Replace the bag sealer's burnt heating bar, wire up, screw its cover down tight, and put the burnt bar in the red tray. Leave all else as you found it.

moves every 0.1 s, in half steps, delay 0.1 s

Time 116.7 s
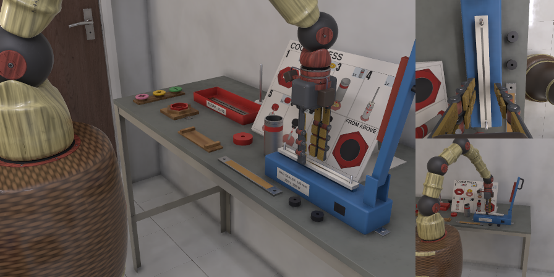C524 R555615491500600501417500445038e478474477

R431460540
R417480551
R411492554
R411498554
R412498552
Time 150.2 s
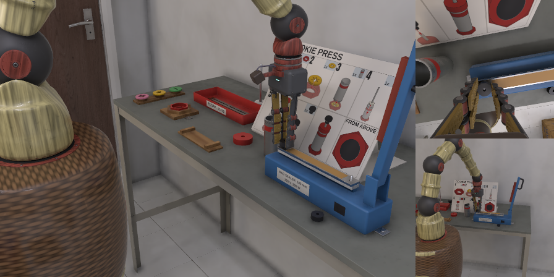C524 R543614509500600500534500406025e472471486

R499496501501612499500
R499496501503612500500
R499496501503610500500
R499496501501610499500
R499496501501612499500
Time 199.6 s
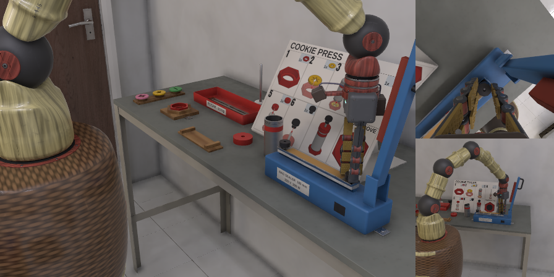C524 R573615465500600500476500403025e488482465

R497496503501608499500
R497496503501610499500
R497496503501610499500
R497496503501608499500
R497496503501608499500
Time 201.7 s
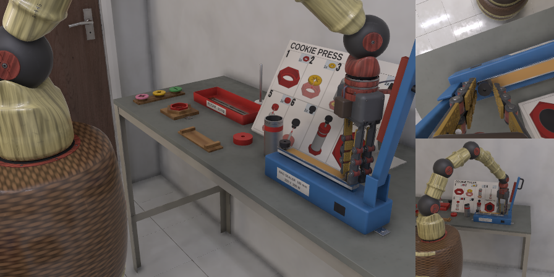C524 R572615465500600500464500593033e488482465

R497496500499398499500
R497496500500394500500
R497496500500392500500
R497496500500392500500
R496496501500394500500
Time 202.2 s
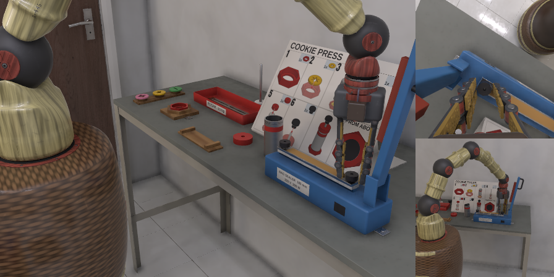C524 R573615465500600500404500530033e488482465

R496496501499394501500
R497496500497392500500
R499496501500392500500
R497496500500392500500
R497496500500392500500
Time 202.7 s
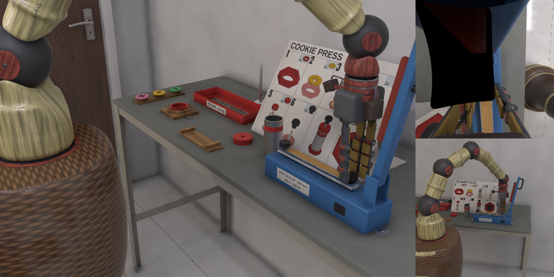C524 R572615465500600500421500438033e488482465

R497496500500392500500
R499496501500394500500
R499496501499394499500
R497496500499392499500
R496496501500392500500
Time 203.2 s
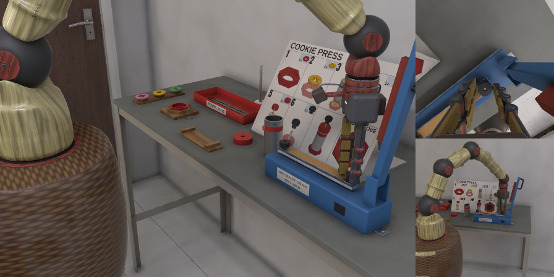C524 R573615465500600500506500400033e488482465

R496496501499392501500
R497496500497392500500
R499496501499392499500
R497496500500396500479
R497496500500414500500
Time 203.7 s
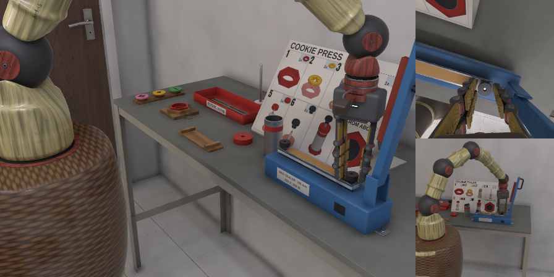C524 R573615465500600500586500448033e488482465

R497496500500438500500
R499496501500466500500
R497496503500494500500
R496496501500536500500
R497496500500572500500
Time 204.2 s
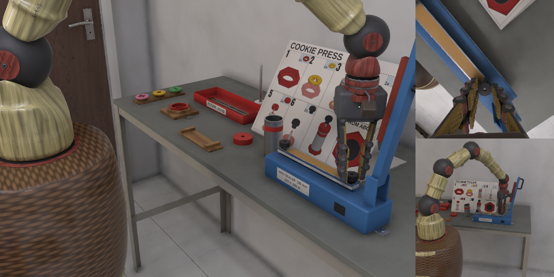C524 R573615465500600500600500493026e488482465

R497496500500596500500
R497496500500608500500
R496496501501614499500
R496496501501614499500
R496496501500614500500
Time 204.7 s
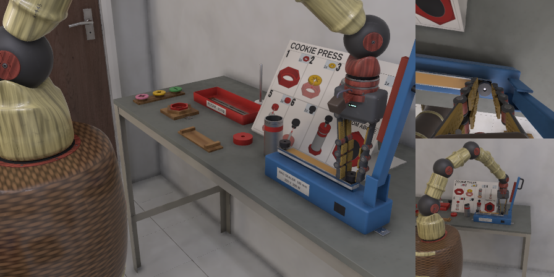C524 R573615465500600500562500421025e488482465

R496496501500614500500
R496496501500614500500
R496496501501614499500
R496496501501614499500
R496496501501614499500
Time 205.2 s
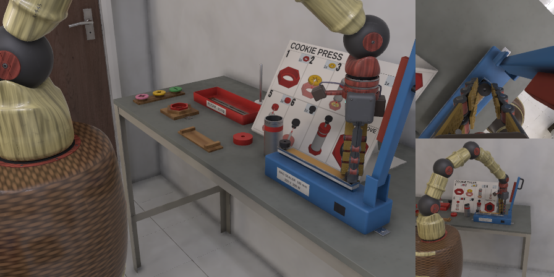C524 R573615465500600500465500406025e488482465

R496496501501614499500
R497496503501616499500
R497496503501616499500
R497496503501614499500
R497496503501614499500
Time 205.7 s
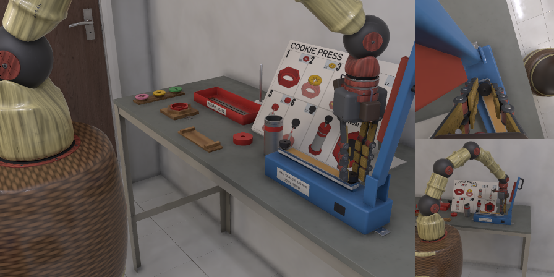C524 R573615465500600499402500482025e488482465

R497496503501610499500
R497496503501596499500
R497496503501578499500
R497496503501562499500
R497496503501552499500
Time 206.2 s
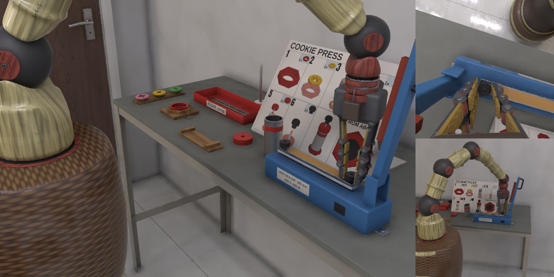C524 R573615465499600500424500564025e488482465

R497496503501544499500
R497496503500534500500
R497496503500520500500
R497496503500510500500
hold
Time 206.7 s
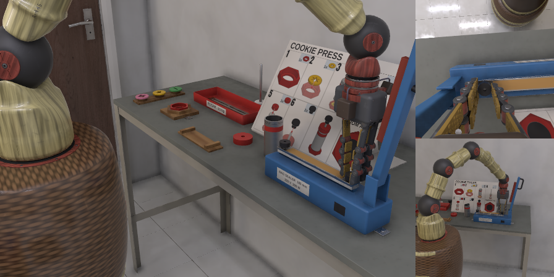C524 R573615465500600500448500585025e488482465

hold
R497496503500504500513
Re511498501
hold
hold
hold
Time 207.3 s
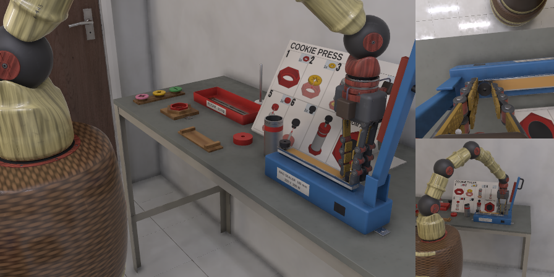C524 R573615465500600500449500586025e488482465

hold
hold
hold
hold
R497496500
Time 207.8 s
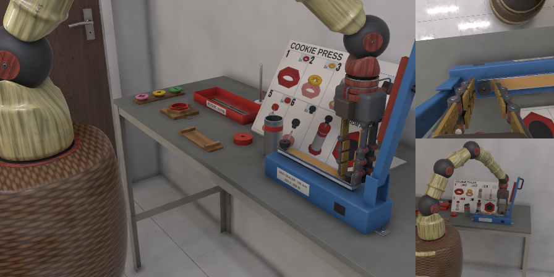C524 R573615465500600500450500587038e489482465

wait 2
R497484500
R496468501501500499522
R491440502
R480420505
R460410509
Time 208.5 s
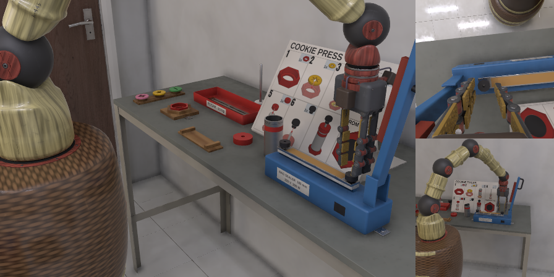C524 R572607465500600501450500587038e486478465

R441416513
R440428514
R451444512499500501500
R467464508
R480478505
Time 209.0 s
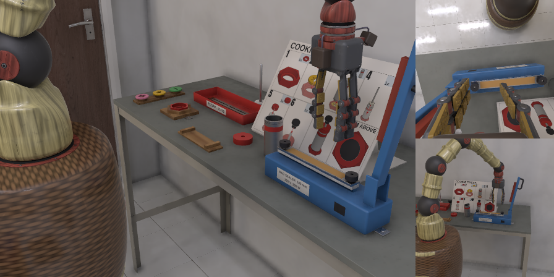C524 R559589468501600500450501587060e471464466

R489488502
hold
hold
hold
hold
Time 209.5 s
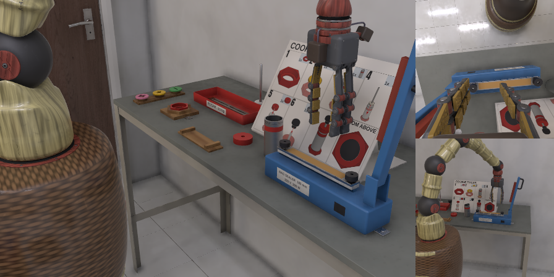C524 R558587468500600500450500587060e468462466

hold
hold
hold
hold
hold
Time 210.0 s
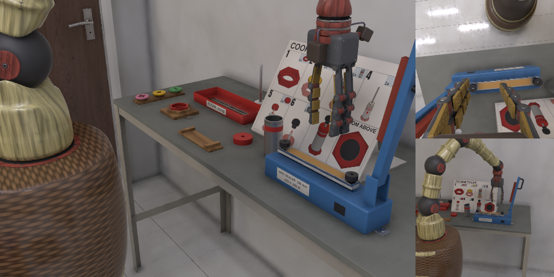C524 R558587468500600500450500587060e468462466

done
